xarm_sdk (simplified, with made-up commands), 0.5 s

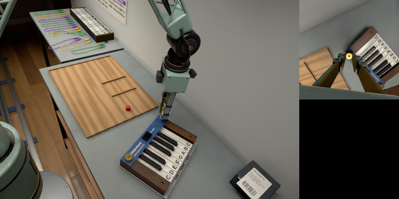R 644 -263 109, 0 0 -100, -61 -79 0, 25. Base. Camera 142 -604 732, 55 48 -69, 74 -66 13
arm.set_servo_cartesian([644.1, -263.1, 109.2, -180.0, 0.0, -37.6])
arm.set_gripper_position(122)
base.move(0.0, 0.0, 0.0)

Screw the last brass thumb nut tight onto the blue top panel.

arm.set_servo_cartesian([644.3, -263.0, 103.6, -179.9, 0.0, -37.7])
arm.set_gripper_position(77)
base.move(0.0, 0.1, 0.0)
